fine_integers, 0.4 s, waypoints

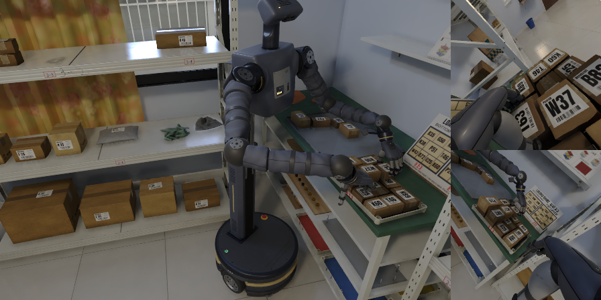R 559 -195 246, 3 13 -99, 23 96 14, 96, tips 15 -12 123, 21 106 124, 4 106 125, -13 107 122, -28 104 102. L 549 264 98, 0 0 -100, -84 55 0, 69, tips 15 -4 125, 21 -87 126, 4 -88 126, -12 -87 121, -27 -87 109. Base. Camera 807 -1077 940, -60 61 -52, 73 68 -4
55868,-19466,24567,3609,30996,2135,9600,1500,-1209,12305,2110,10567,12423,396,10635,12531,-1254,10674,12161,-2816,10440,10221,54905,26383,9810,-14944,27589,1,6854,1487,-409,12467,2112,-8748,12558,384,-8779,12557,-1225,-8734,12144,-2740,-8660,10918,0,0,0

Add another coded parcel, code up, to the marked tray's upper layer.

55864,-19453,24578,3610,30996,2134,9600,1492,-1200,12307,2112,10562,12425,393,10631,12533,-1256,10666,12164,-2816,10434,10224,54914,26338,8340,-14937,27565,-13,5407,1437,-1159,12467,2112,-8398,12558,384,-8629,12557,-1216,-8528,12141,-2724,-8547,10943,0,4,1
